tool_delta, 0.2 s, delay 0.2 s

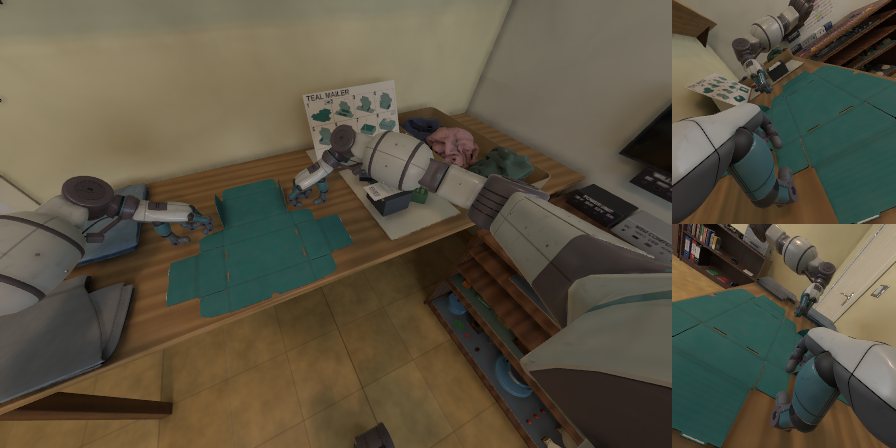R -101 555 570, -16 99 -5, -92 -16 -35, 21, tips 24 29 134, 25 87 135, 8 54 93. L -431 555 428, 15 99 7, -90 16 -41, 21, tips 25 -30 134, 25 -88 136, 8 -54 93. Base. Camera 591, 0 76 65, 100 0 0

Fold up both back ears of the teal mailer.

R507501540499502497499t501500500i500499500m500501500 L507499540501502504499t500500500i500499500m500500501 B500500500
